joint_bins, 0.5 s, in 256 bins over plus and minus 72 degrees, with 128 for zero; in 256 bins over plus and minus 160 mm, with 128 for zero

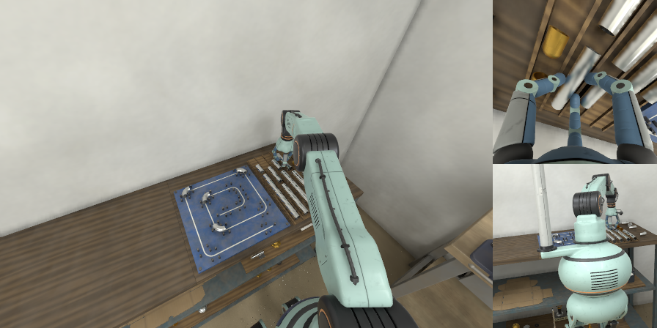R joints 27 68 38 4 66 -119, 600 -322 826, 0 0 -100, -1 100 0, 36, tips 0 -25 147, 23 13 147, -23 13 147. Torso joints 276. Base. Camera 44 173 1529, 63 -32 -71, -45 -89 0

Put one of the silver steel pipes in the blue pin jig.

128 128 128 128 128 128 15 128 132 124 122 125 122 134 124 122 128 128 128 128
